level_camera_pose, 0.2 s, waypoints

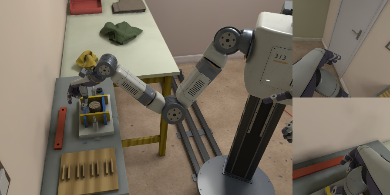R -280 712 802, -22 91 -36, -83 2 55, 37, tips 15 11 125, 15 82 126, 6 44 74, -10 41 66, -21 39 60. L 332 453 474, -83 56 -4, -3 2 100, 96, tips 15 12 123, 21 -106 124, 4 -106 125, -13 -107 122, -28 -104 102. Base. Camera 811, 1 64 77, 100 -1 0
R430678450478591464417502555037t500500500i500500500m500500500r500500500l500500500 L583613369417556496497502600096t500500500i500500500m500500500r500500500l500500500 B500500500

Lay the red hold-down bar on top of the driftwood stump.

R425679448484590459408502539037t500499500l500500499
